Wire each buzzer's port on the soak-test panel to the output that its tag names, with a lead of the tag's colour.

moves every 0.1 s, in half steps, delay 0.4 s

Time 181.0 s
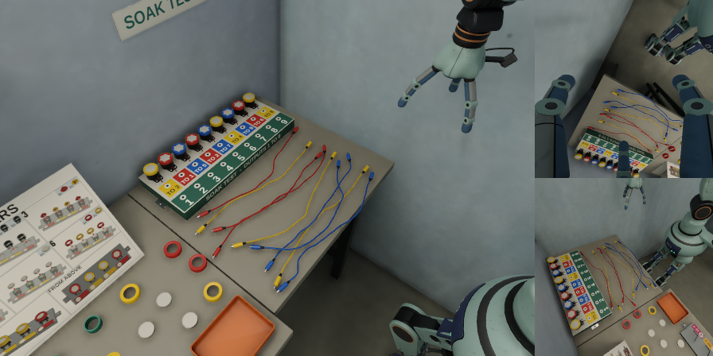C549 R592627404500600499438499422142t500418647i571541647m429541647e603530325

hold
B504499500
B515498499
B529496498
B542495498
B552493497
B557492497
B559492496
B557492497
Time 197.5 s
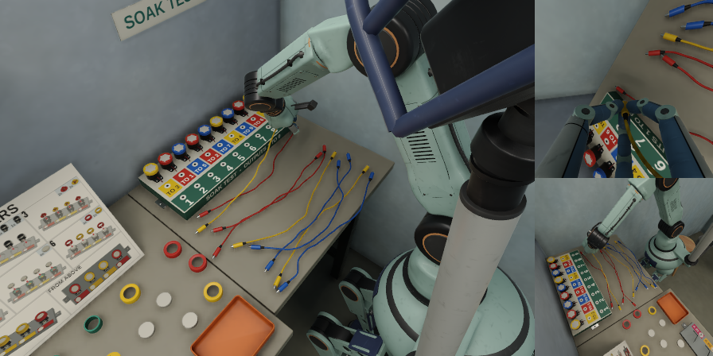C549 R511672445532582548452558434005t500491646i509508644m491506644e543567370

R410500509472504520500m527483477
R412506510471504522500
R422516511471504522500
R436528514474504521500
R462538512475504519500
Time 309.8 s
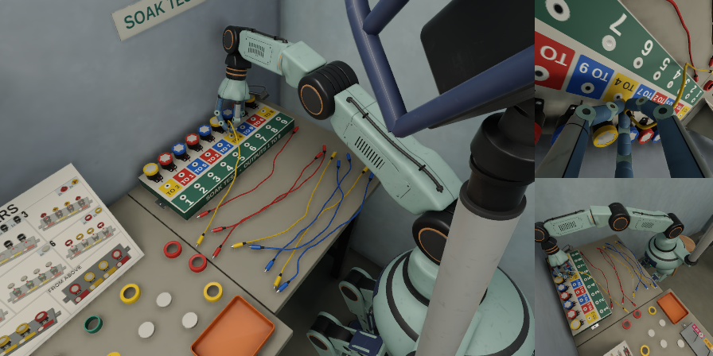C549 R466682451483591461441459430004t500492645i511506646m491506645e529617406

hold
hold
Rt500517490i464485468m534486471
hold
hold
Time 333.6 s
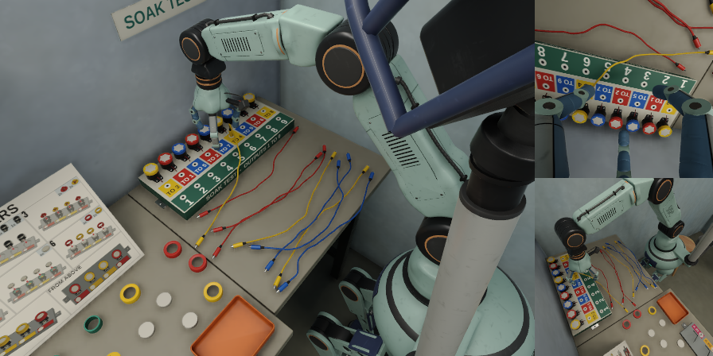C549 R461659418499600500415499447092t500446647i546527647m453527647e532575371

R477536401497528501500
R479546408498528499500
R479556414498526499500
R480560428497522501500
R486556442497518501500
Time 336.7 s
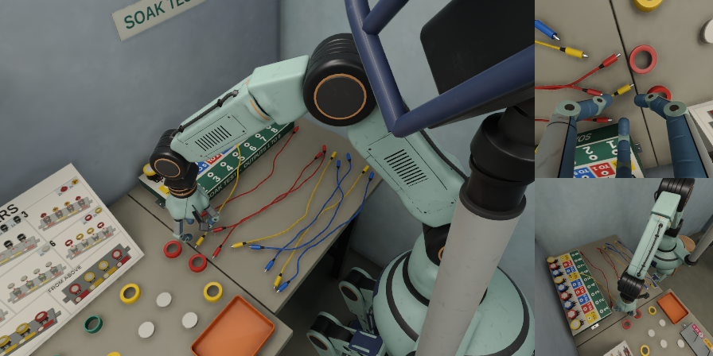C549 R451687362499600498400499496037t500473646i522513647m477514647e523575354

R500502500
hold
hold
Rt500501500
hold
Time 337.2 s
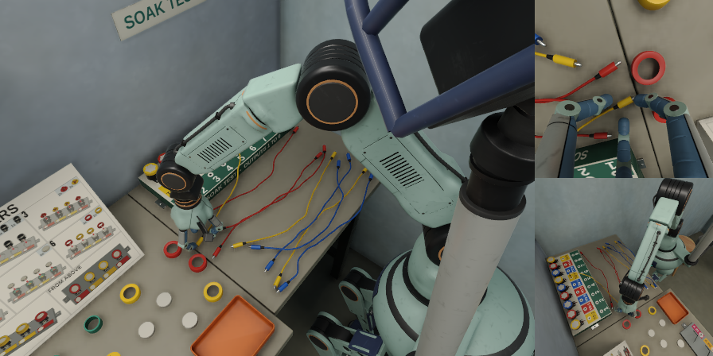C549 R452693361499600498400499496037t500473646i522513647m477514647e521577354

hold
Rt500501500
hold
hold
Rt500501500
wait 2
R500508500t500513500m508496501
R500514500
R500512500m508495501
Rt500505500i498499500m509495499
Rt500502500m510494498
Ri497498500m510494498
Rm510493497
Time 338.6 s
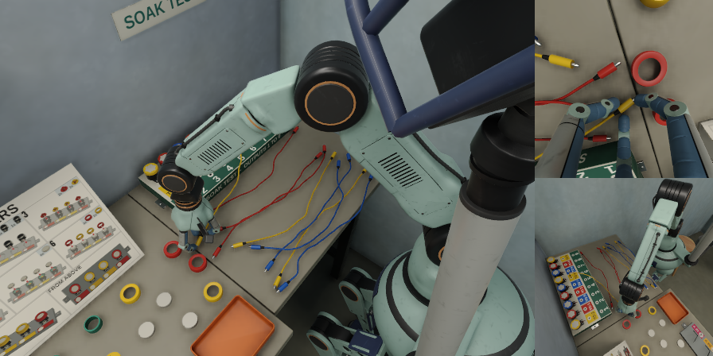C549 R451695361499600497400499496024t500486647i522513647m482511648e520578354

Ri497497499m511493496
Rt500502499m511493495
Rt500503498i496498498m510495494
Rt500505497m507497495
Rt500506496i495499497m504500496
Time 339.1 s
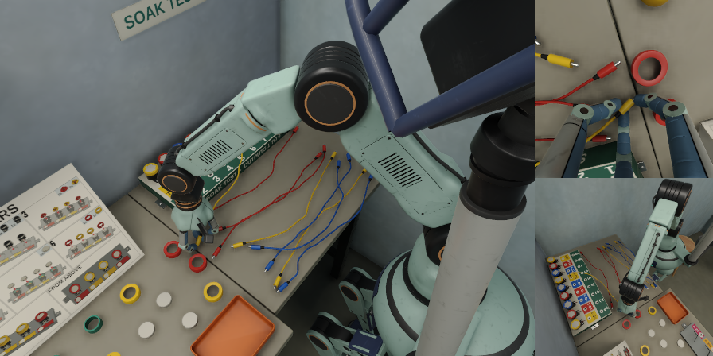C549 R451695361499600498400498496017t500487647i522512647m490506648e520578354

hold
hold
hold
R502500501495500502500t500499503i500499502m500498501
R501500503489500507500t500498504i500498503
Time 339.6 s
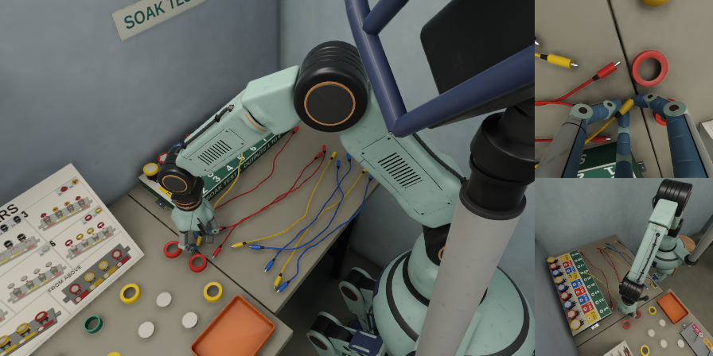C549 R451695361499600497400499496016t500488646i521512646m490506647e520578354

R502498505480500510500t500498504i500497503m500496502
R502500505472500514500m502495500
R502502505469500517500t500498501i499497500m503494499
R502504505466500518500t500498498i498498497m505495496
R502504505466500518500
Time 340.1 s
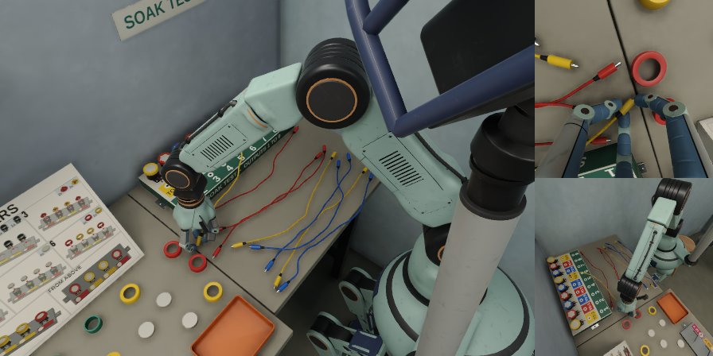C549 R452695361495600491400495497017t500489648i522513648m489507648e521577355

R502504505464500519500
R504502506464498519500
R502500505466498520500t500504499i500504499m500503499
R502502507466500520500t500507499i499505500m501505499
R502502507464500517500t500509498i499507500m501507499
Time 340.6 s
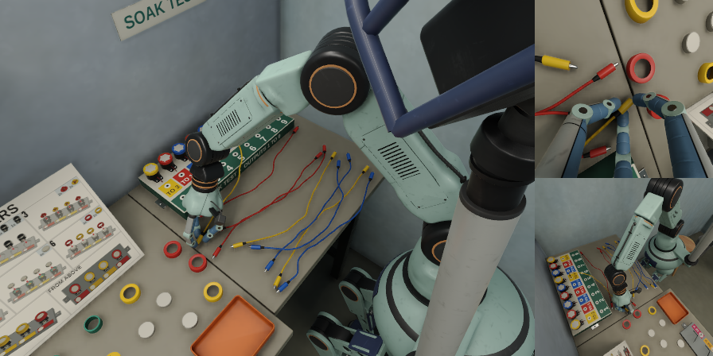C549 R452694362480591463402479501017t500486647i522510647m490504647e524577363

R502500505466500518500t500508498m502504499
R502500505469500517500t500504499i499500500m503500499
R502502505476500513500t500499500i499495500m503494499
R501502503484500509500
hold
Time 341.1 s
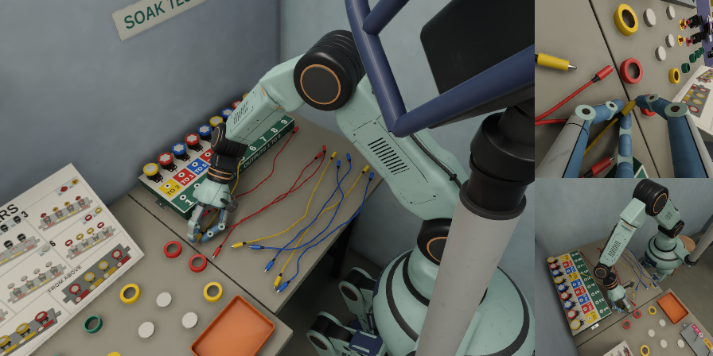C549 R452694362466569436407464510018t500492646i521516647m489510647e523584373

R500500500497500501500
hold
hold
Rt500497500i493495501m501496500
Rt500496499m501495499
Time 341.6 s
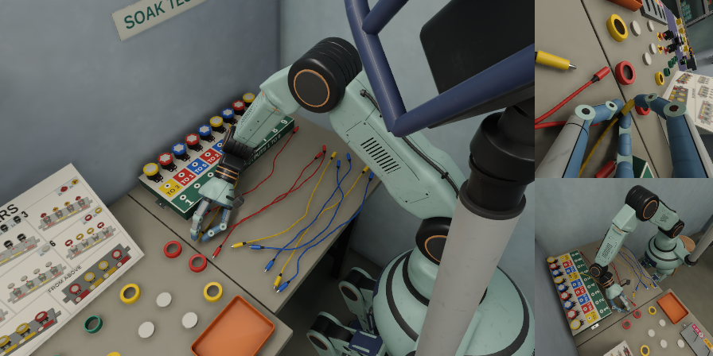C549 R452694363461555426411458516017t500490647i522513647m489508647e522590379

Rt500496499m502493499
Rm503495498
Rt500502499m505498498
Rt500506499m506502497
hold
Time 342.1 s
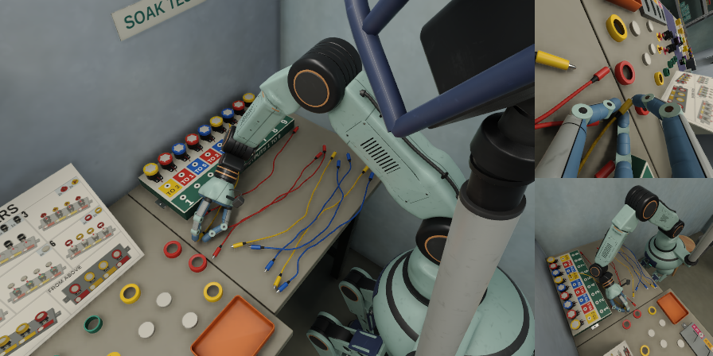C549 R452694363461555426411458516016t500486647i519511649m488505647e522590379

hold
hold
hold
hold
hold
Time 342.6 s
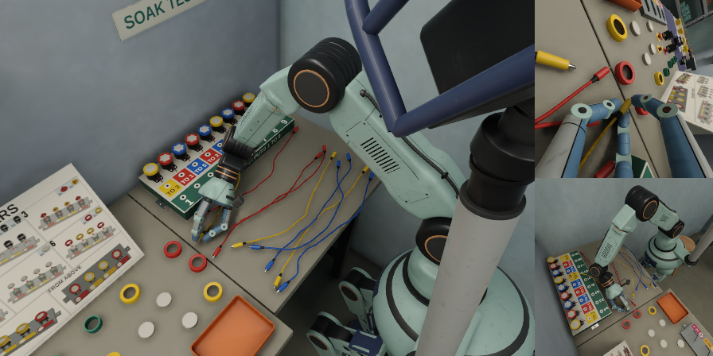C549 R452694363461555426411458516014t500487646i518510649m491506646e522590379

Rt500501499i491495496m500499500
Rt500507497i484491492m507494496
Rt500513494i479488488m514491491
R500498500t500515492i481489489m518489488
hold
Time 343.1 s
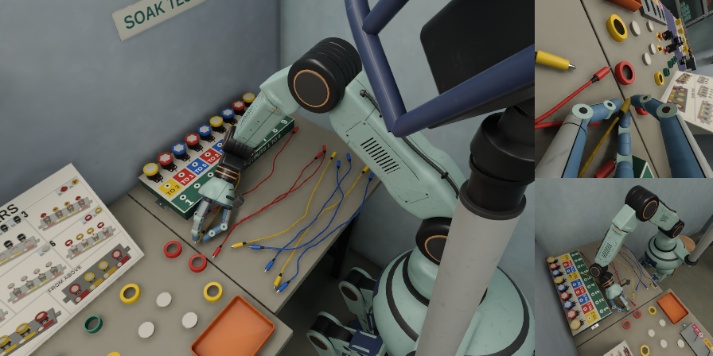C549 R452694363461555426411458516013t500488646i518510649m491506646e522590379

R500494500
R500490500
R501484498i483490489
R501478498
R500474500
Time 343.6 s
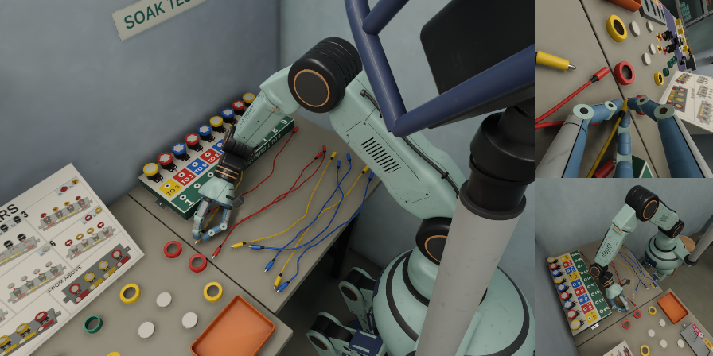C549 R452693363461555426411458516006t500490646i512507647m492505645e522590379

R500470500
R500474500m516488488
R500480500
R500488500
R500494500
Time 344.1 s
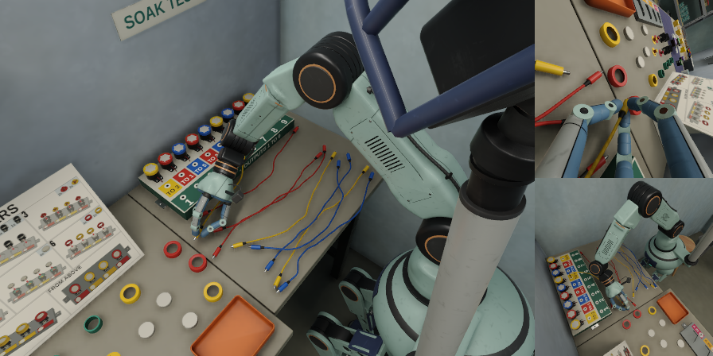C549 R452688363460555426411458516006t500490646i512507647m492505645e524587378

Rt499514492i484490490
hold
hold
hold
R501494504508500494500
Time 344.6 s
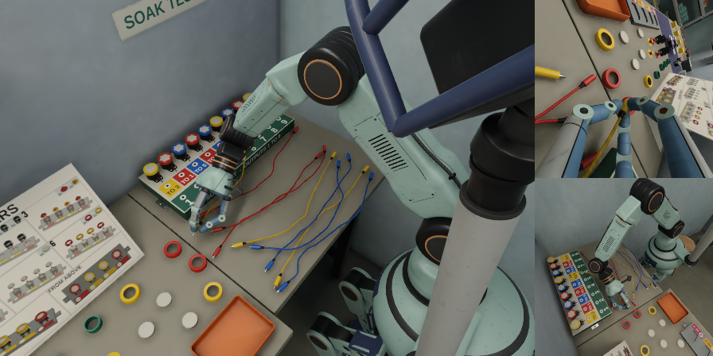C549 R452684363461555426411458516006t500490646i512507647m492505645e525584376

R501488511518500491500t499514492m516488488
R502480518525498488500t499514492
R505474527531498483500t499514492
R508464539534498482500t499514492i485490491m516487488
R507460547532498481500t498514492
R508458556534498482500t498516491i482489489m518486486
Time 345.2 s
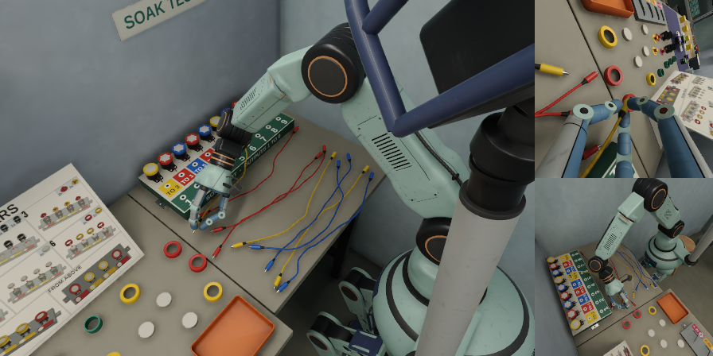C549 R453682364463562431409461513006t500490646i512507647m492505645e527582375

R513458561533498484500t498518489i480487487m521485483
R513460566533498484500t498520487i477486484m523484480
R512466570532498481500t498520488i478486485
R513472574534498482500t498520487
R515482573534498482500t498520487i478487485m522484481
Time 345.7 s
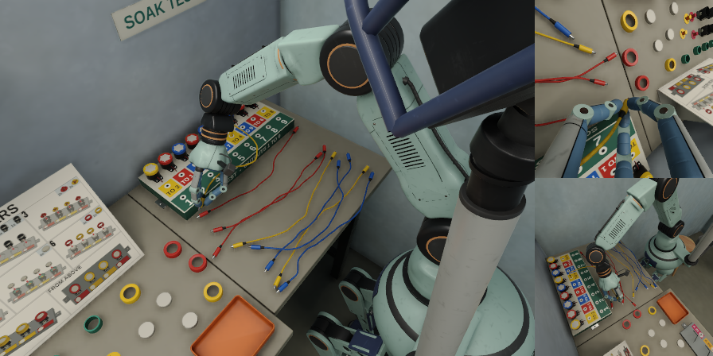C549 R455673378477586453403474500006t500490646i512507647m492504645e533573369

R514490575534498482500t498520487
R514498575532498481500t498520488
R514506575532498481500t498519488i479487486
R511514572534498482500t498519488m522483481
R506530557534498482500t498520488
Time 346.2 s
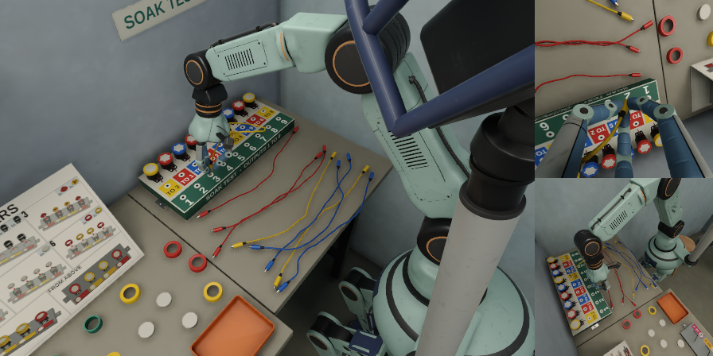C549 R460665398493598482401491493005t500490645i512506647m493504644e534572367

R499542540533498484500t498520487
R495548520531498483500t498520487m522483480
R494544506527498484500t498520487
R494534500516498491500t498519487
R496522499507500498500t498514492i487491492m516486487
